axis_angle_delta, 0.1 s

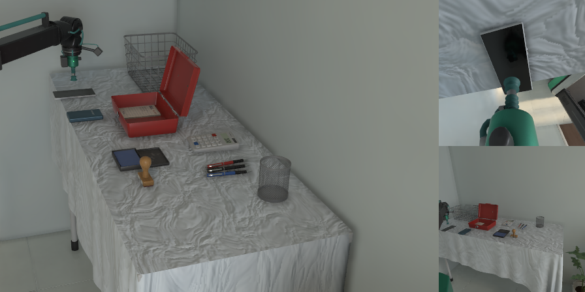R 59 1015 58, 0 -1 -100, 71 -71 0, 40. Camera 1355 -732 815, -35 84 -43, 92 40 4

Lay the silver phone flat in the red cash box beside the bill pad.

position: -0.1 0.1 -1.3; rotation: 0.42 0.91 0.00 0.1
